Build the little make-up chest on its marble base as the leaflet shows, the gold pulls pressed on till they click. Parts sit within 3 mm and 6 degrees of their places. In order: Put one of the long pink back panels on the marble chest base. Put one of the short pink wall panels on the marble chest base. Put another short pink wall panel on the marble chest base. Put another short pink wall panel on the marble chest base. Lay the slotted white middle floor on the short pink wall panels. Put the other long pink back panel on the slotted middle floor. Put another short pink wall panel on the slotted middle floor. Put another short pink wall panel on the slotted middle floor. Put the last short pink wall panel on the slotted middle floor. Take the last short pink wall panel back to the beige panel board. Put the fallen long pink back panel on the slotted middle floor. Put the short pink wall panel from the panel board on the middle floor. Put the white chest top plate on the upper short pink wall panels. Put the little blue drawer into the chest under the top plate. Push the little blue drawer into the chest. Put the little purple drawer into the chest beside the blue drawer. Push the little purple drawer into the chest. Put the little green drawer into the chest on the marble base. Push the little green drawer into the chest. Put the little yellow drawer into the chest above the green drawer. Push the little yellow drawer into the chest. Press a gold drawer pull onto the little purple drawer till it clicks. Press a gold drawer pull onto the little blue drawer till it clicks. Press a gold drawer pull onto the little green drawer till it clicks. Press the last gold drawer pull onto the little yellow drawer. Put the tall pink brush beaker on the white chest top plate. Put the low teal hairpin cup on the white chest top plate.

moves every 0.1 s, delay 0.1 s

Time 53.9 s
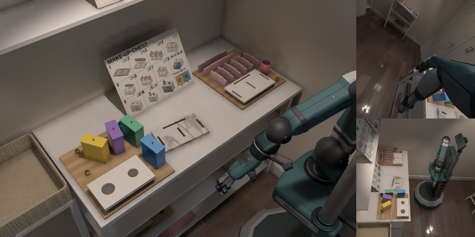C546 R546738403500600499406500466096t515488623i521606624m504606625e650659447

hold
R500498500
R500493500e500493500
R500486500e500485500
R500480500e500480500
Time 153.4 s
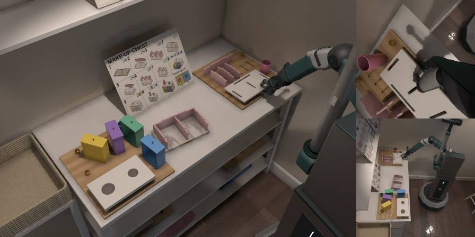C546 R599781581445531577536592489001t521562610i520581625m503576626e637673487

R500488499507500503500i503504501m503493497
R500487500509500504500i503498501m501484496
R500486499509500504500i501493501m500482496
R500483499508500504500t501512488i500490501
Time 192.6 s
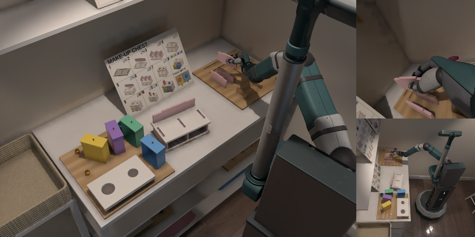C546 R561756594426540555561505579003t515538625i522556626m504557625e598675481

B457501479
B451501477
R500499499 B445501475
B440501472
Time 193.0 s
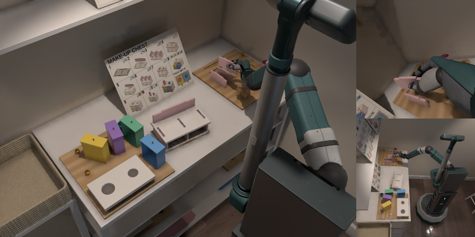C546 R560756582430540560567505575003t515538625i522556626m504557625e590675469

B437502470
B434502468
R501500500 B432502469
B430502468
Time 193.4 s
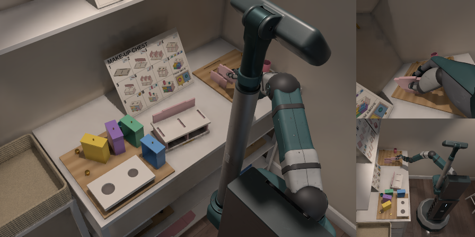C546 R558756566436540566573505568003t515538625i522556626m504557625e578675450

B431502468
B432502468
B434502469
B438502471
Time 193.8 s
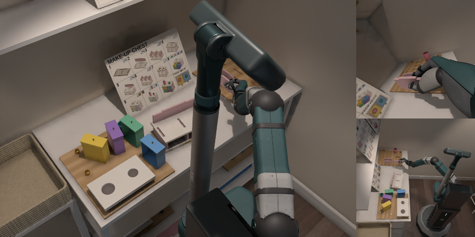C546 R554756548443540572580505560003t515538625i522556626m504557625e561675431

B442502473
B447502476
R500500500 B452501479
B459501482
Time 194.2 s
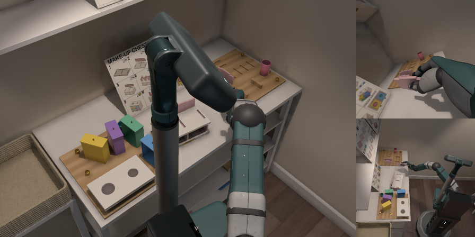C546 R549756534450540577585505553003t515538625i522556626m504557625e547675416

R499500500 B466501484
B473501488
B482500493
B490500497
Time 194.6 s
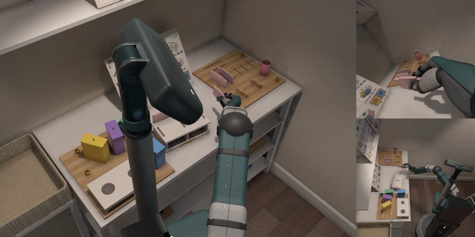C546 R545756526453540579587505550003t515538625i522556626m504557625e537675408

hold
hold
hold
hold
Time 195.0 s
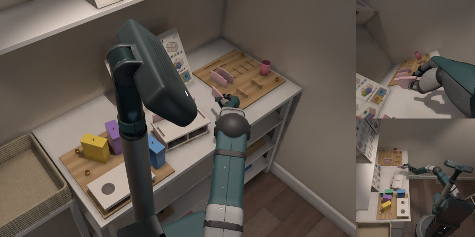C546 R544756526453540579587505549003t515538625i522556626m504557625e535675407

hold
R493500496500499500500 B500500500
R484501492500498501500
R473503486499497501500
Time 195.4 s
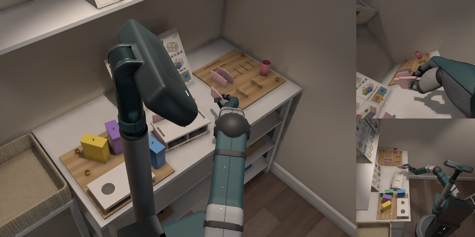C546 R542756525452540578586505550003t515538625i522556626m504557625e534674407

R466506483499496501500t503517494i498487495m501494497
R469512488499496502500
R476516495499497501500
R486516499
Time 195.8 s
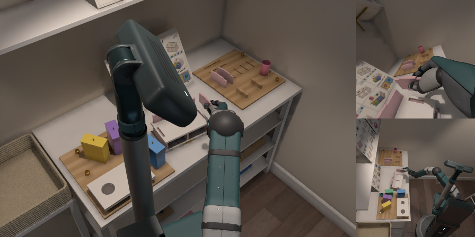C546 R530760519447540575583508555003t515538625i520556626m505557625e529672406

R493511501500499500500
R497505501
R499501501
hold
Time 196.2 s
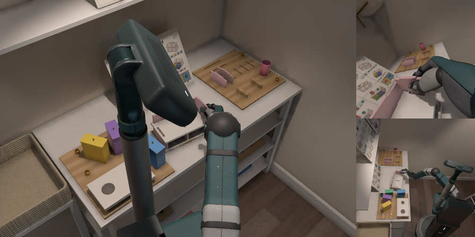C546 R527764519446540574583508556003t515538625i520556626m505557625e528675408

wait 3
R499500499
hold
R499499500
hold
hold
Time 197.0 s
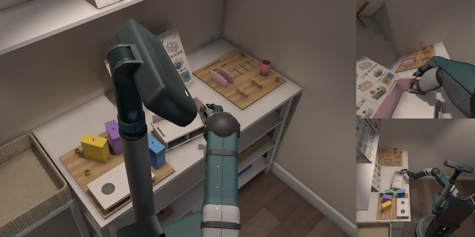C546 R526764519446540574582508556003t515538625i520556626m505557625e528675408

hold
R499504502
R498507503500500500500
R498508503
R499507503501500500500
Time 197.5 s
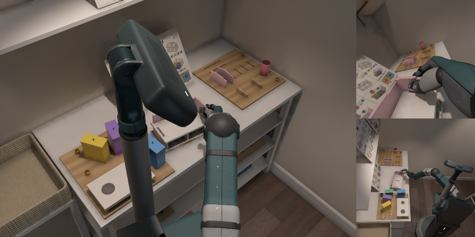C546 R526766520446540574582508556003t515538625i520556626m505557625e528677409

R500507501
R500506500
R500504500
R500504500
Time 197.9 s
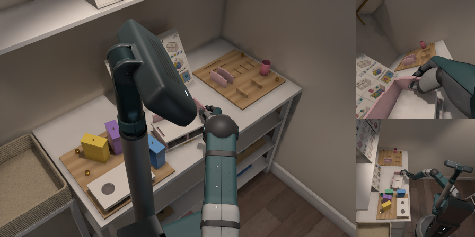C546 R525769521445539574582507557003t515538625i520556626m505557625e527680410

hold
hold
Rt502513496i500490497m500496499
Rt501504499i500497499m500499500
Rt500499500i500501500m500501500
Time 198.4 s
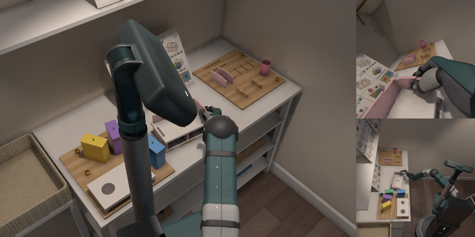C546 R525770521445539574582507557003t515538625i520556626m505557625e527681410

Rt500497500i499503500m500503500
Rt500495500i499505500m500505500
Rt500488499i500514499m500512499
Rt500490499i501509499m500507499
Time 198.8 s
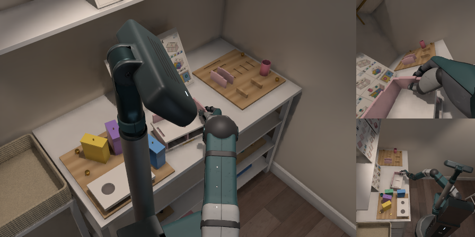C546 R525770521445539574582507557010t515535625i519559626m505560625e527681410

Rt500494500m500504500
Ri501500500
hold
hold
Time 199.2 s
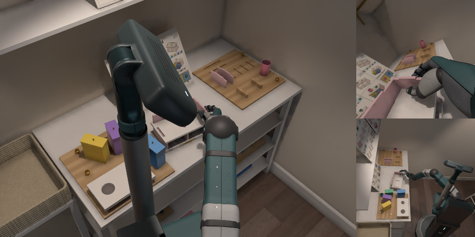C546 R525770521445539574582507557027t515526625i521568625m505567625e527681410

hold
R500491500t500505499i500498500
R500481500t501509498i500495499m500498499
R502474500t500504499i500498500m499499500
R505473501500501500500t501506499i500496499m500498500
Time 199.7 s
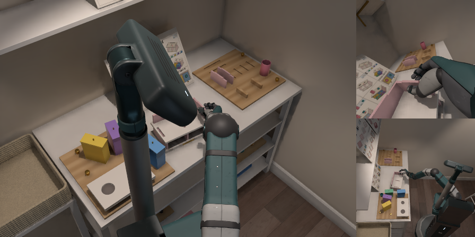C546 R526764521446539574582507557019t515531624i521564625m505566625e527678409

R514484505499502500500t500496501i500501501
R525499510498503499500m500499500
R535511513497504499500
R539515513497505499500
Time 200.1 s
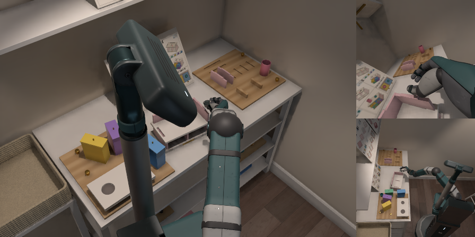C546 R534760524449541575584508553021t515529624i521565626m504565625e530675407

R531513508498504499500
R521508504
R511503502500501499500
hold
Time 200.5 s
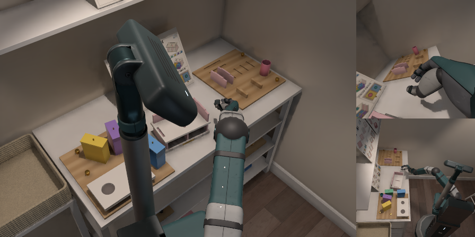C546 R545765528453544576587508549022t515528624i521565626m504565625e535681410

hold
hold
hold
B505500503
B513500507
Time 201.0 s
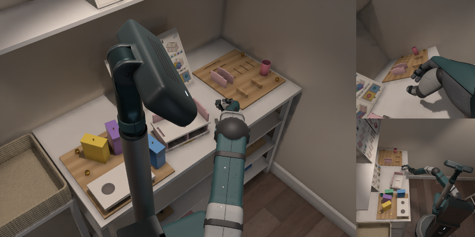C546 R546765528453544576587508549022t515528624i521565626m504565625e535682410

B522500512
B530500516
B538501520
B546501525
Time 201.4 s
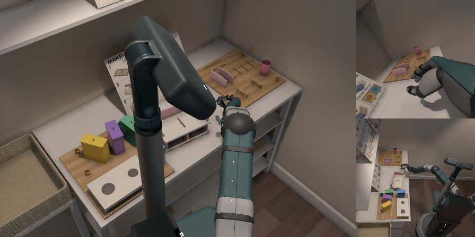C546 R547765534450544575585508552022t515528624i521565626m504565625e541682414

B553501527
R500501500 B558502530
R499500500 B563502534
B565502534
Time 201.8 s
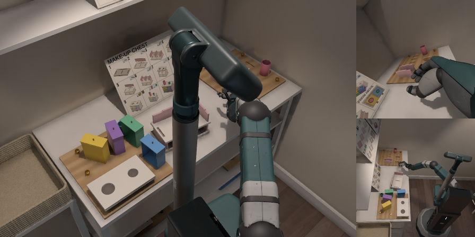C546 R549765548443544570580508560022t515528624i521565626m504565625e553682427

B567502535
B568502536
B569502536
B567502535
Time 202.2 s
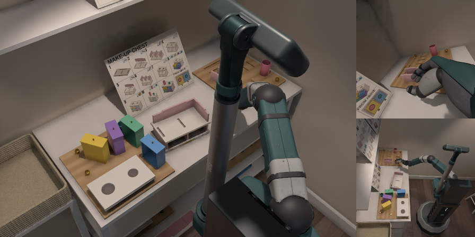C546 R551765565436544563573508568022t515528624i521565626m504565625e568682445

B564502534
B559502532
B554502529
B548501525
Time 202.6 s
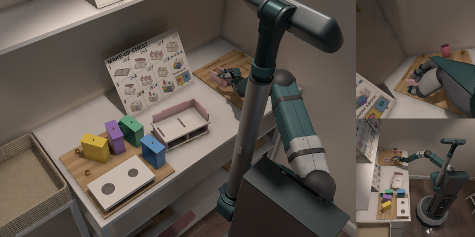C546 R550765581430544556565508575022t515528624i521565626m504565625e580682464

B541501520
B534501517
R500499499 B525501513
B516501508
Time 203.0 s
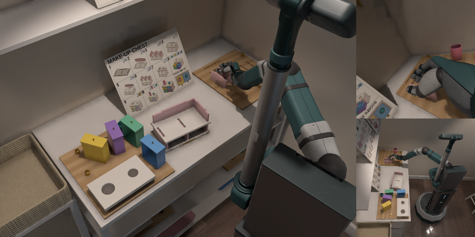C546 R549765591427544551560508579022t515528624i521565626m504565625e586682477

B507500503
hold
hold
hold
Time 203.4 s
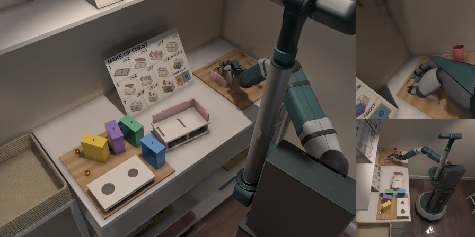C546 R550765592426544551560508580022t515528624i521565626m504565625e588682480

hold
R506505506500501500500 B500500500
R513510512500502500500
R521517519500503500500
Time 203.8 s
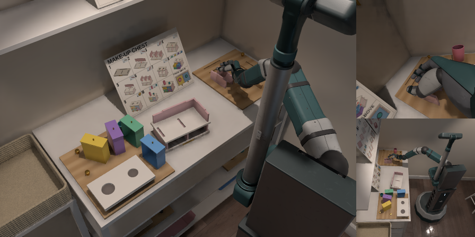C546 R552767594427544552561508579022t515528624i521565626m504565625e589683480

R525520523500504500500
R521516518500503500500
R515510511500502500500
R509504505
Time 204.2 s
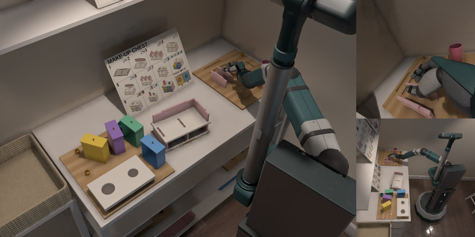C546 R560774602429545555564508576022t515528624i521565626m504565625e592694484

hold
R501499501500500500500
R501499500
hold
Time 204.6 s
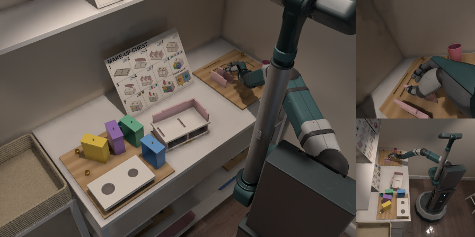C546 R561774603430545556565508576022t515528624i521565626m504565625e593696484

hold
R500508500
R500516500
R501522500
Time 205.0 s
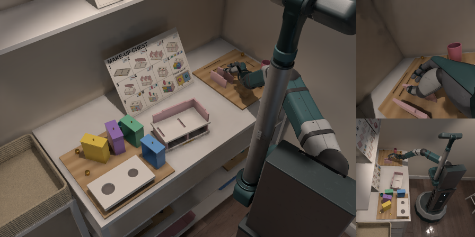C546 R562777603430545556565508576022t515528624i521565626m504565625e593697485

R501523500
R501520499
R500514499
R500507500
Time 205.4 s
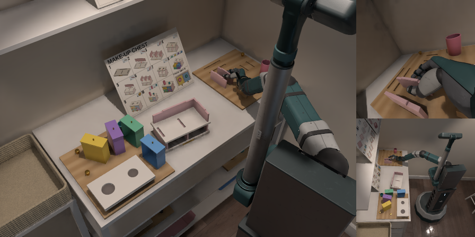C546 R562786603430545556565508576022t515528624i521565626m504565625e593705485

hold
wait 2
Rt500505500i500493499m500496500
hold
Rt500505500i500494500m500495500
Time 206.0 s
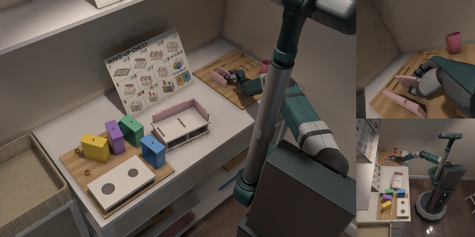C546 R562787603430545556565508576020t515529624i521564626m504564625e593707486

Rt500504500i500495500m500495500
Rt500504500i500495500m500495500
Rt500504500i500494500m500495500
Rt499500500i500499500m500495500
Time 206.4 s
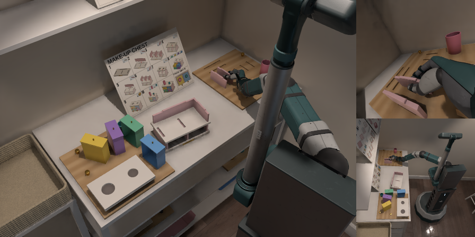C546 R562787603430545556565508576007t516535624i521556626m504558625e593707486

Rt500502499i500498499m500500499
Rt500509498i500495498m500499499
Rt501515495i500491497m500498498
Rt501517494i499489496m500495498
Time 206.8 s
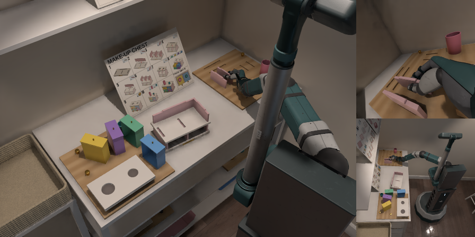C546 R562787603430545556565508576006t515535625i521555626m504556625e593707486

hold
Ri499488495m500494498
Rt502515495
R500500499
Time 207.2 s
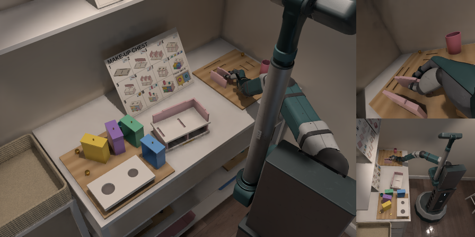C546 R562787603430545556565508575004t515537624i521555626m504556625e593707486

hold
hold
R500494500
R500487500
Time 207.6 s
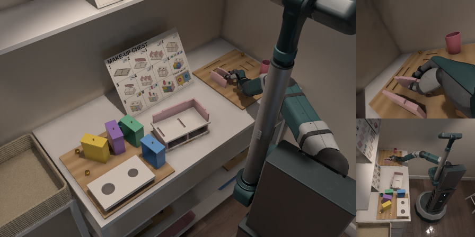C546 R562787603430545556565508575004t515536624i522554625m504555625e593707486

R500478500500500500500
R499471499
R495463496500499500500
R489456491500498500500
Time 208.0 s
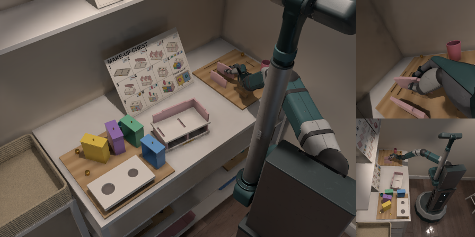C546 R562776603430545556565508576003t515536624i522554625m504555625e593699485

R479453481501496499500
R471455472501494498500
R468458469501494498500
R470462470501494499500
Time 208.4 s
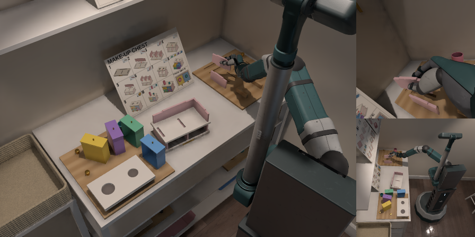C546 R552757593427545552560506580003t515536624i522554625m504555625e590679479

R475468474501495499500
R480475480500496499500
R485484486500497499500
R491490492500498500500
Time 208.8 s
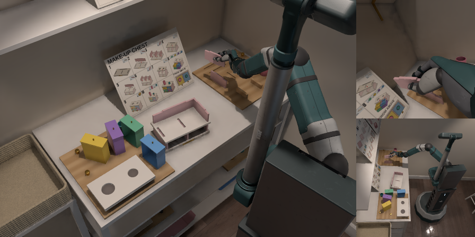C546 R543744583425546547555504583003t515536624i522554625m504555625e588664471

R495495496
hold
R499500499
hold
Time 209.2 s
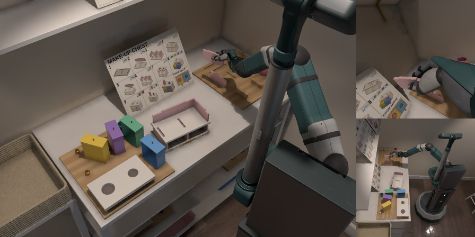C546 R541742582424546547554504584003t515536624i522554625m504555625e587662469

hold
B496500498
B489500495
B480500492
B472500489
